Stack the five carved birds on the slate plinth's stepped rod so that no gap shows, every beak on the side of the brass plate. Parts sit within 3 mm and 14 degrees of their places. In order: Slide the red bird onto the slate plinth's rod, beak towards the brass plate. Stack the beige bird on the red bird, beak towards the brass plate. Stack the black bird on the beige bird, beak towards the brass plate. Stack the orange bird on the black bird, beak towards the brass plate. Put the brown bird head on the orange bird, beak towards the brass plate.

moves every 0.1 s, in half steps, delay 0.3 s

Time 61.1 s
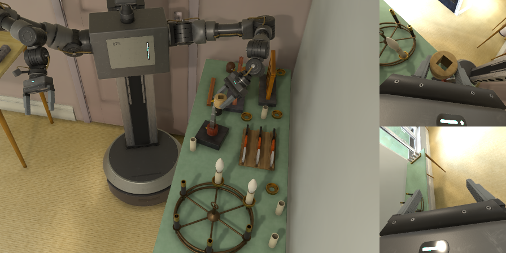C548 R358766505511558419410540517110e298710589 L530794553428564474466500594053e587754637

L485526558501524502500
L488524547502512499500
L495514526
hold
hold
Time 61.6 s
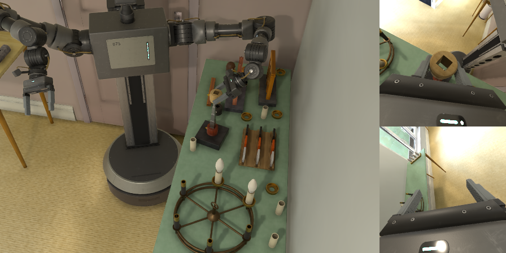C548 R358766505511558419410540517110e298710589 L526800567424564492490500600053e587756638

L499500498
hold
L498508501
L498526501498502501500
L498548501e499506498
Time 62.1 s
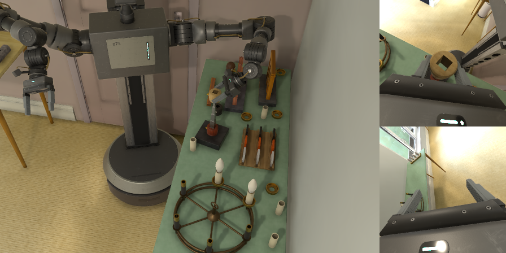C548 R358766505511558419410540517110e298710589 L526801568424565493490500600053e587756639

L500570500
L500582500
L502588499500498500500
L502584499
L501576502
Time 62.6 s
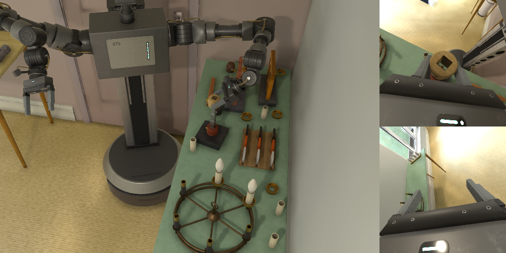C548 R358766505511558419410540517110e298710589 L526814568423564493491500600053e587759638

L501562502
L500548500
L500538500
L500536500
L500540500
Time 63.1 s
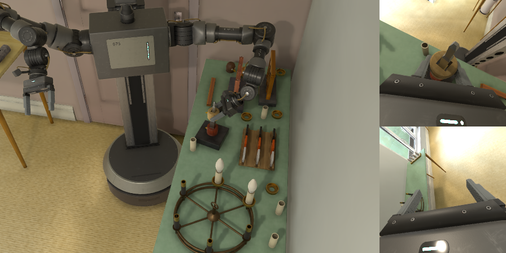C548 R358766505511558419410540517110e298710589 L526833568423564493491500600053e587764634

L500544500
L499540503
L500530500
L500518500
hold
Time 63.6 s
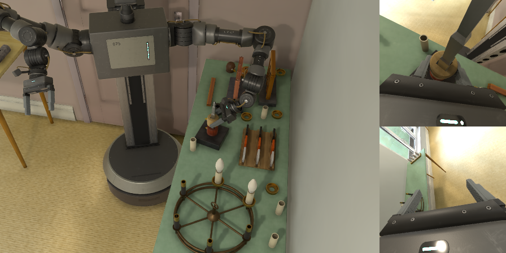C548 R358766505511558419410540517110e298710589 L526843568424564493491500600053e587767631

hold
hold
hold
L500502500500500500528
hold
hold
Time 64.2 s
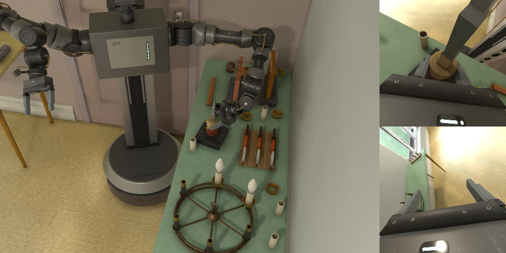C548 R358766505511558419410540517110e298710589 L526845568424564493491500600053e587767630

hold
L498500501
hold
L508492502
L523480503
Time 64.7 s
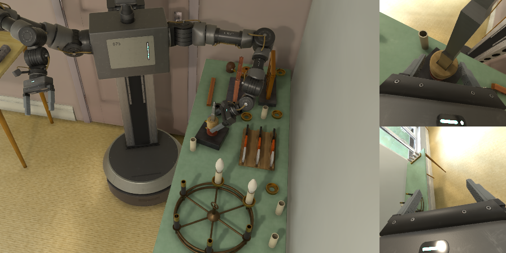C548 R358766505511558419410540517110e298710589 L526846568424564493491500600081e587768630

L540460502
L555438502501496502500
L554418501500488504500
L538402498498476508500
L519398493497468511500
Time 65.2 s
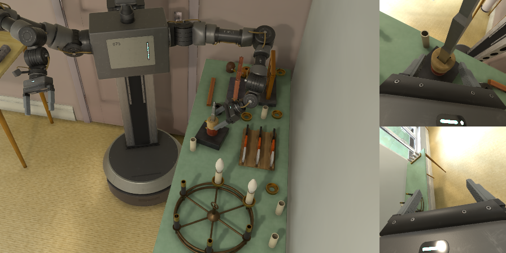C548 R358766505511558419410540517110e298710589 L533838569423564492490500599081e587766635

L508396490496464514500
L500396488496462514500
L496394486495462515500
L492396486494462513500
L487396487494462513500
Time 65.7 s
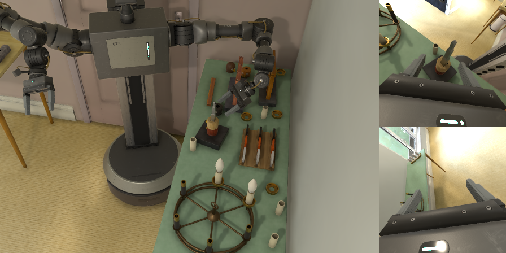C548 R358766505511558419410540517110e298710589 L539812567423556469462500593081e588768655

L482400485493464511500
L477400481491464512500e494516522
L476400479490462511500e497512511
L479400480490462511500e498504501
L484400484490464511500
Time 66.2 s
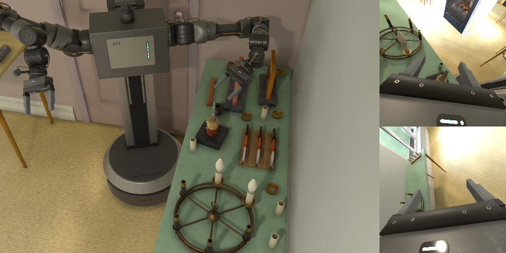C548 R358766505511558419410540517110e298710589 L535786563433546441434500575081e586772666

L485400486489466509500
L487412489491474505500
L489432493495484503500
L494458494
L498482497
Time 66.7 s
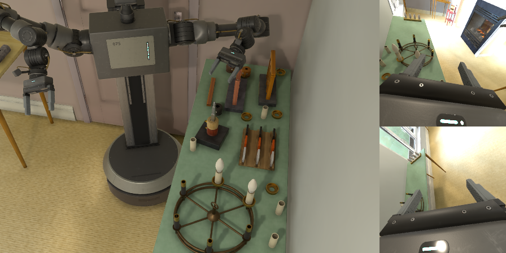C548 R358766505511558419410540517110e298710589 L531760559452535420414500552081e586769663

hold
L501500502
hold
hold
hold
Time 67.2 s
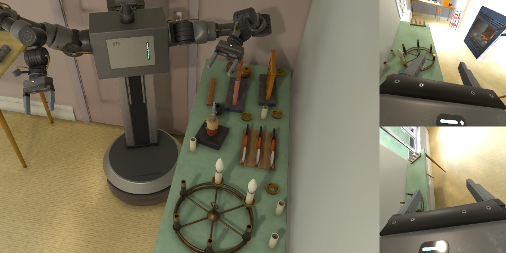C548 R358766505511558419410540517110e298710589 L530755558454534418413500549081e587766661

B502500499
B509500494
B518500488
B528500481
B537499475
R499504494 B546499469
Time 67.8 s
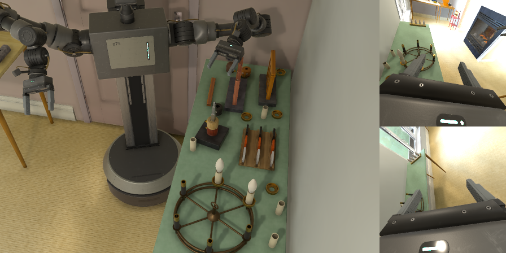C548 R357765505510558419410540518110e298710587 L529754556453534419414500550081e588766654

L498502492 B552498466
B558498463
R497500499 B563498459
B566498458
B569497454
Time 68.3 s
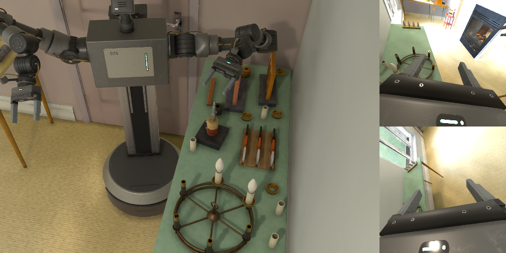C548 R344766489501558418412540527110e294710578 L521755521444534424420500559081e590766610

B569497454
B570497455
L497498502 B567497457
B564497458
B558498463
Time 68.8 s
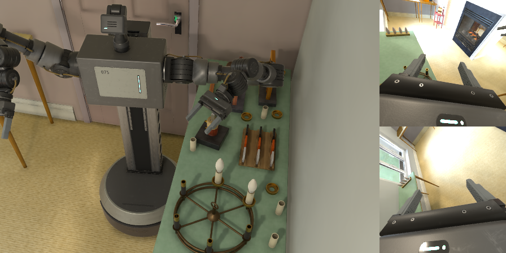C548 R322766468487558419418540541110e288710565 L502755471433534435430500572081e585766547

B552498468
B545498471
B538499475
B528499483
R504498502 L506498506 B519499488
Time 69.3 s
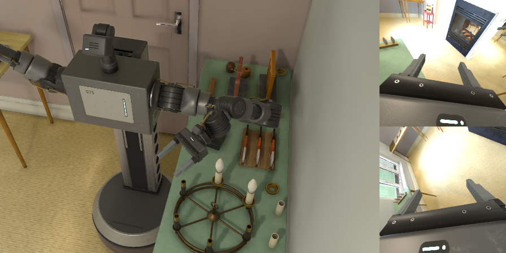C548 R300766454476558422425540553110e280710555 L479755430424535445442500581081e572766495

B509499494
B502499501
B499499506
B500499511
B500499516
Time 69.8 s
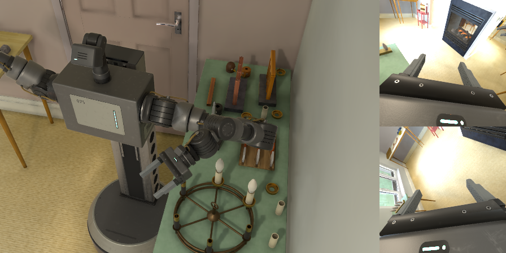C548 R293766448472558423428540556110e278710551 L470755416421535449445500584081e568766482

B500499523
R501500497 B500499529
R503498501 B500499535
L502500503 B500499540
B500499545
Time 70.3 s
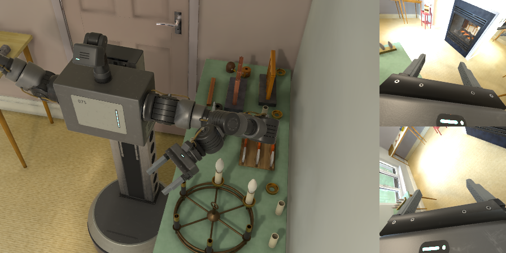C548 R299766441477558422424540552110e279710541 L478755420425535444440500580081e572766493

L500500500 B500499550
R502500499 B500499555
B501499558
B501499563
L503500501 B500499567
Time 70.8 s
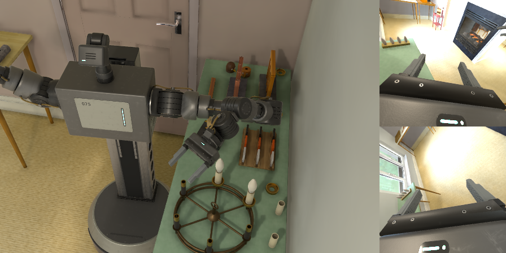C548 R318766423490558419417540539110e282710516 L498755432435535432428500569081e579766520

B500499570
B501499573
R500500500 B501499577
B501499580
B501499582
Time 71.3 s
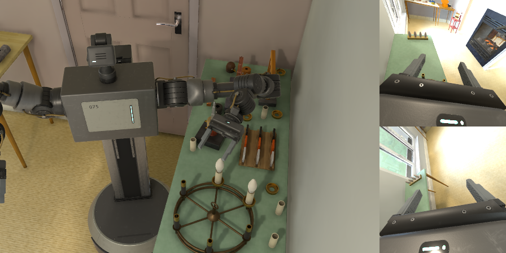C548 R353766402510558419410540517110e295710482 L524755455454534418413500550081e581766562

R501498502 B501499584
B500499585
B500499587
B501499585
L498500501500498500500 B502499587
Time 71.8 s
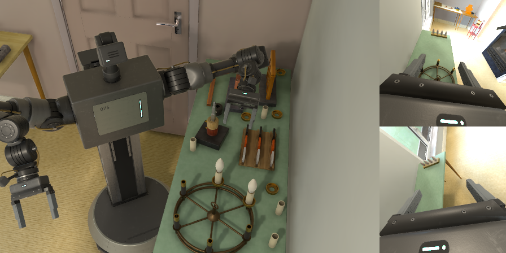C548 R400766388534558426409540489110e321709447 L548755490480534408402500521081e569766610

B501499587
B501499588
B501499585
B501499584
B501499582
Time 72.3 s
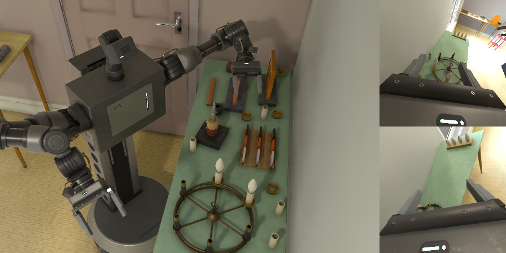C548 R452766390556558441417540461110e358709421 L559755534511535407401500488081e541766655

B502499580
B502498578
B501498575
B501498573
B501498569
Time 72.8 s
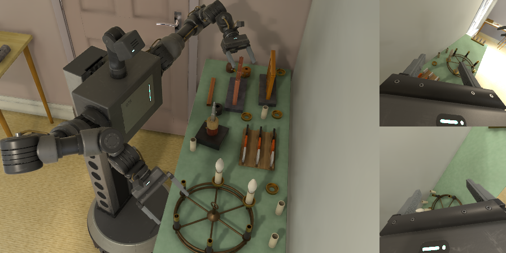C548 R498766407571558461433540437110e400709408 L556755577539534415409500458081e503766686

B501498564
R499500498 B501498559
L501498497 B502498555
B502498552
R499500498 L502500499 B501498547
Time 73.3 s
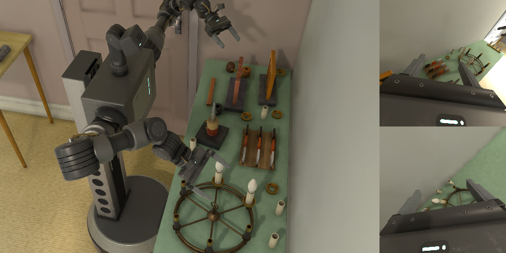C548 R532766433579558480452540422110e435709407 L544755612560534428423500436081e466766703

B501498543
B501498536
R499500498 B501498531
L501500497500502500500 B500498526
B500498520
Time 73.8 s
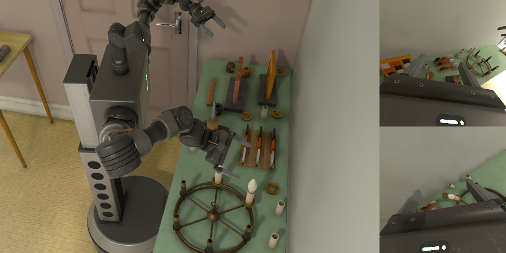C548 R550766454581558495466540415110e459710412 L531755633572534440436500424081e439766708

R499500498 B500498514
L501500497 B501498508
hold
hold
R499500498
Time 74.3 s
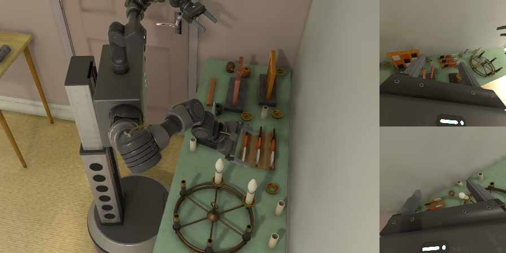C548 R557766464582558501473540412110e468710414 L524755641576534445441500419081e429766709

hold
hold
R500500500
hold
hold
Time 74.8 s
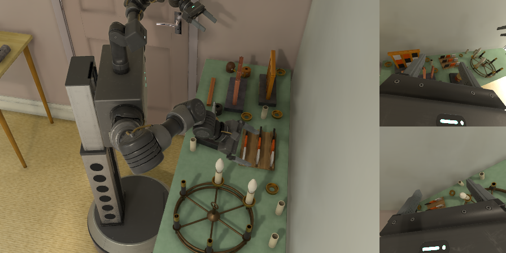C548 R558766464582558502473540412110e468710414 L524755641576534445441500419081e429766709

hold
hold
L510512494 B500500500
L526528489501498502500
L547552493502494503500
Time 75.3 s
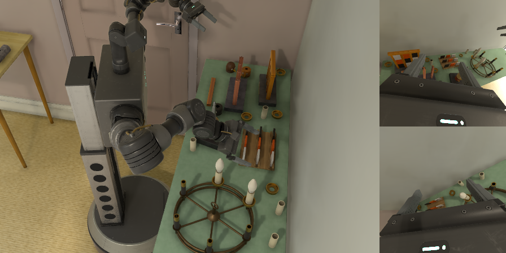C548 R558766464582558502473540412110e468710414 L524755641576534445441500419081e429766709

L557572501503490505500
L559590509504486507500
L558598512505484509500
L554604510506482510500
L549606504506482510500
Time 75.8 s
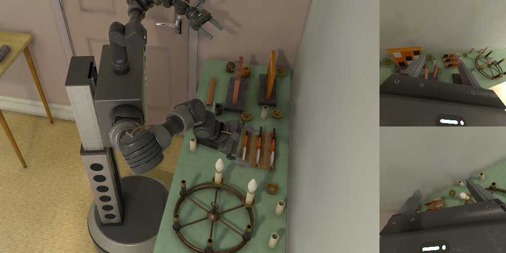C548 R558766464582558502473540412110e468710414 L535769640578538450446500416081e434764709

L537608492505482509500
L528610484505482509500
L517612474506482510500e566496489
L508610467504482511500e575496486
L504608463504484511500e579502481
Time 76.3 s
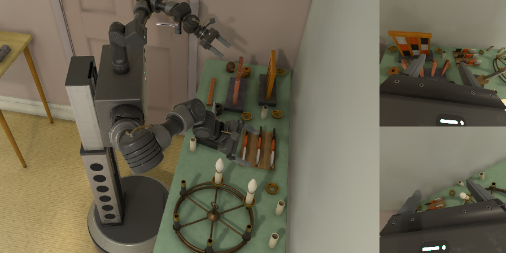C548 R558766464582558502473540412110e468710414 L547797640581547465460500408081e445764708

L497608460504484511500
L490604455503484510500
L482600450502482511500
L475596445502484511500
L468594442503484510500
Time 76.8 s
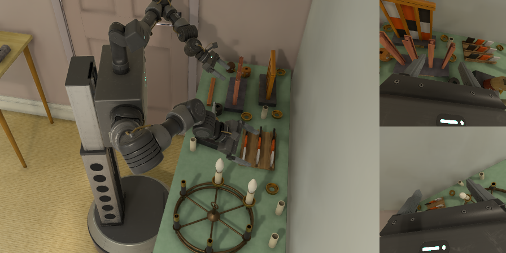C548 R558766464582558501473540412110e468710414 L548825630580556479474500403081e466766703

L462588444502486508500
L462576448501488509500
L468558461e519578473
L479538476501496502500e468602498
L487522494e454582509
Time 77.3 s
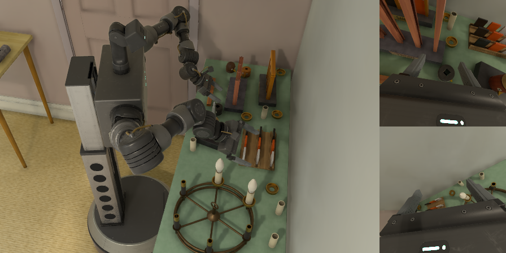C548 R558766464581558502473540412110e468710414 L539849616577564490488500401081e488781691

L497504502
hold
hold
hold
hold
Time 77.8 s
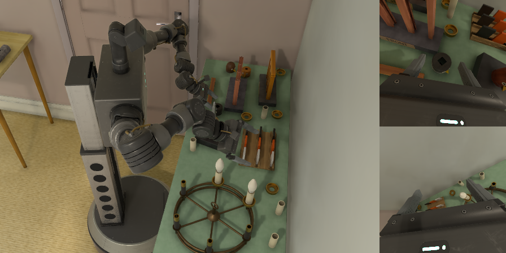C548 R558766465582558502473540412110e468710414 L536854613576564492490500401081e483796691

hold
L498500501
hold
hold
hold
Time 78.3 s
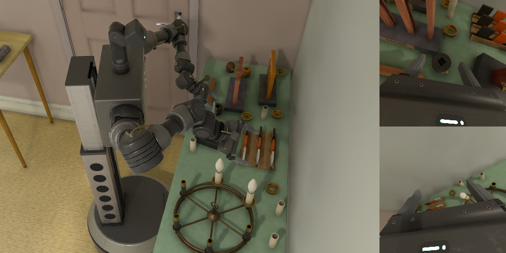C548 R558766464582558502473540412110e468710414 L536854613576564492489500401081e482796691

hold
L504512500e473538502
L511526498e453570500
L517542501e448582494
L522546501e460570487
L521542499e476548486
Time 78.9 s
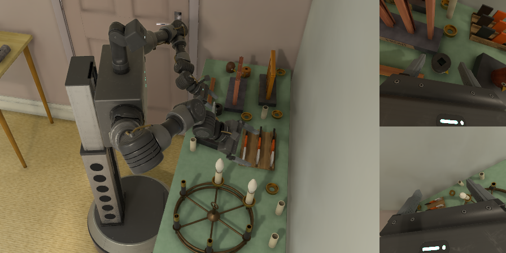C548 R558766464582558502473540412110e468710414 L537856613576564492489500401081e478803691

L515530498
L509516499
hold
hold
L500500500500500500460
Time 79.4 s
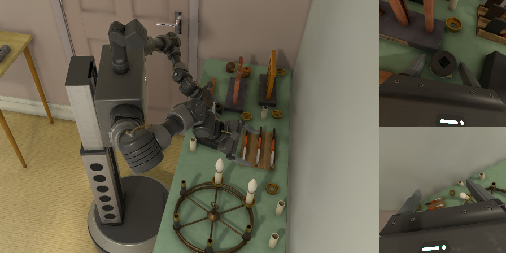C548 R558766464582558502473540412110e468710414 L541866613576564492489500401081e472814688

hold
hold
hold
hold
hold
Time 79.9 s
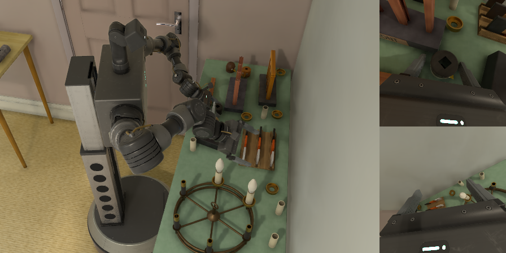C548 R558766464582558502473540412110e468710414 L541866613576564492490500401066e472814688

L500496500
L499482498
L500462496500504500500
L499440491500510500500e548416518
L498428489500518500500e560390515
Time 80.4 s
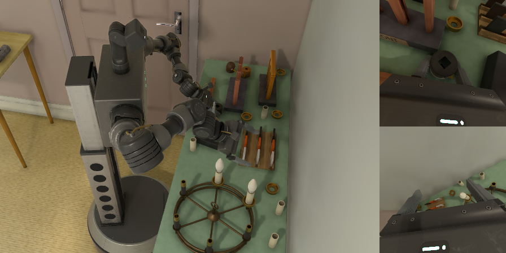C548 R558766464582558502473540412110e468710414 L541865613576564492489500401054e473813688

L499424487500526500500e550386514
L499428487499532503500e527400514
L501424483501536502500
L501420478501538502500
L501418474501540502500
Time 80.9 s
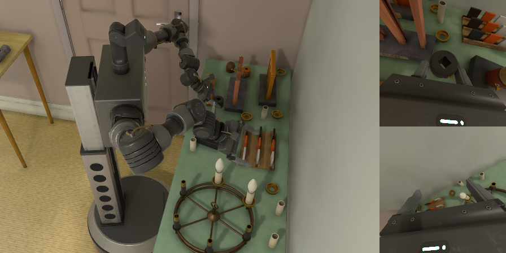C548 R558766464582558502473540412110e468710414 L542847609574563478472500404054e483790692

L499416470501540502500
L492416467500538500500
L489414465500538500500
L484418461500538500500e503444498
L480420454500540500500
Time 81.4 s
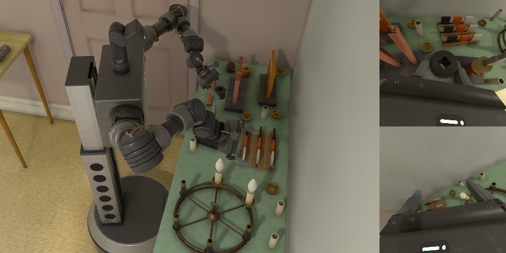C548 R558766464582558502473540412110e468710414 L541826602562564455441500420054e483773695

L477426449500538500500
L475430443498538501500
L477440434498540501500
L479450426500540500500
L480470419500536500500e554474454
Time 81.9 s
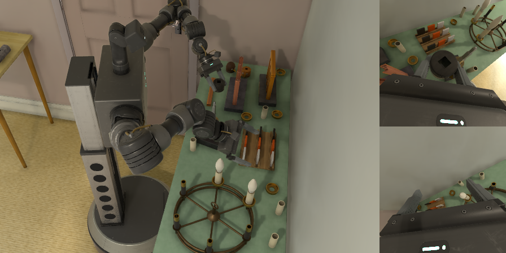C548 R558766464582558502473540412110e468710414 L536806590543564437417500444054e486760693

L480490414500532500500
L482504422500524500500
L488512440497514499500
L493510465
L497506488
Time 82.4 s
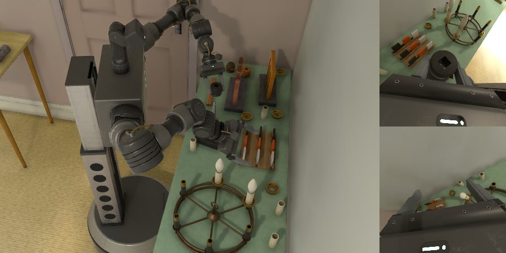C548 R558766464581558502473540412110e468710414 L531799570522565427404500472054e500755681

L497500499500500500500
hold
hold
L500516500
L501536502
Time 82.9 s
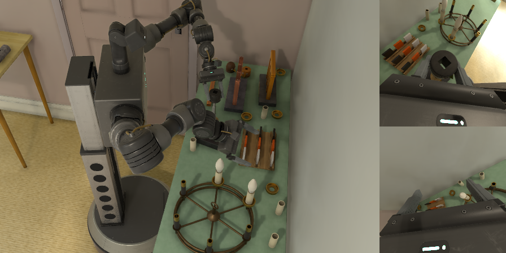C548 R558766464582558502473540412110e468710414 L530801565520564426403500474054e503757677

L501560502
L501572502
L500572500e503546498
L500562500
L498548501
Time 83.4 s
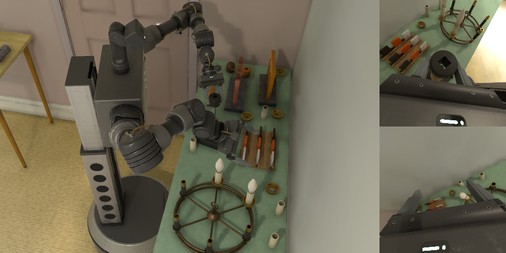C548 R558766464582558502473540412110e468710414 L530812565520564426403500474054e504765678

L498538501
L498536501
L500538500
L500542500
L500540500
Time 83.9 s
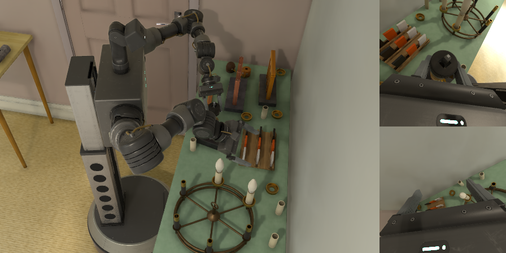C548 R558766464582558502473540412110e468710414 L530824565520564426403500474054e504774678

L498534501
L500522500
L500512500
hold
hold
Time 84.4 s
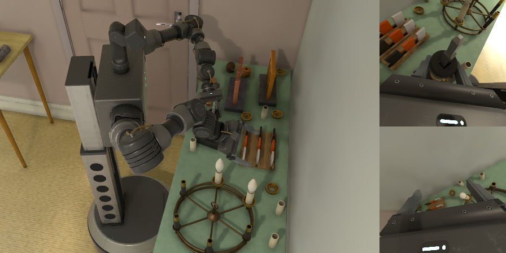C548 R558766464582558502473540412110e468710414 L530834565520564426403500474054e503781677

hold
L500504500501500502527
hold
hold
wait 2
L498498501
